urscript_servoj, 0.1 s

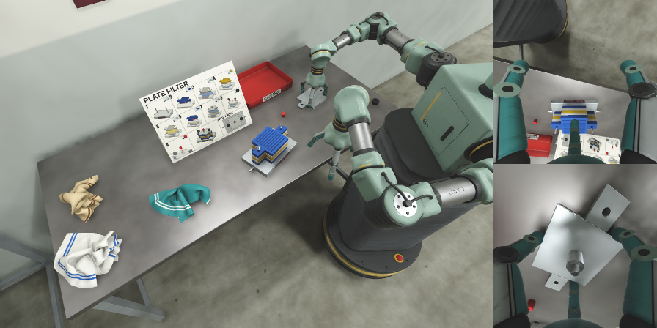R joints 80 80 -92 108 -124 95 49, 391 -465 15, 0 0 -100, -66 75 0, 115, tips 0 -60 148, 61 33 147, -59 32 148. L joints 94 21 -73 104 -133 137 111, 443 56 211, 0 0 -100, 22 98 0, 142, tips 0 82 147, 71 -41 147, -71 -41 147. Torso joints 352. Base. Camera 705 561 913, 3 -57 -82, -100 2 -5
servoj([1.3931, 1.3894, -1.6040, 1.8892, -2.1688, 1.6498, 0.8588]) # right
rq_move(49) # right
set_thumb([0.000, -0.060, 0.148]) # right
set_index([0.061, 0.033, 0.147]) # right
set_middle([-0.059, 0.032, 0.148]) # right
servoj([1.6479, 0.3583, -1.2674, 1.8216, -2.3157, 2.3901, 1.9454]) # left
rq_move(0) # left
set_thumb([0.000, 0.082, 0.147]) # left
set_index([0.071, -0.041, 0.147]) # left
set_middle([-0.071, -0.041, 0.147]) # left
set_torso([0.352])
set_base([0.000, 0.000, 0.0000])

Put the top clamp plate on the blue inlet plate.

servoj([1.4259, 1.3951, -1.5912, 1.8992, -2.1722, 1.7053, 0.8354]) # right
rq_move(76) # right
set_thumb([0.000, -0.042, 0.147]) # right
set_index([0.028, 0.017, 0.147]) # right
set_middle([-0.027, 0.017, 0.148]) # right
servoj([1.6479, 0.3591, -1.2667, 1.8231, -2.3156, 2.3904, 1.9460]) # left
set_base([0.000, 0.000, 0.0001])
